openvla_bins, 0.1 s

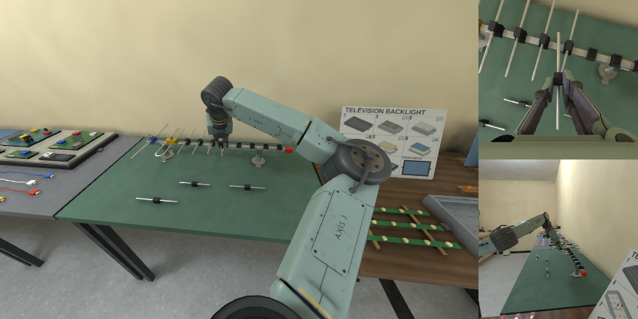R -75 -71 650, -7 42 90, 99 -9 12, 15. Base. Camera 505, 0 -79 -61

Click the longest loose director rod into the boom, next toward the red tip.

142 124 136 129 139 135 0 128 128 128
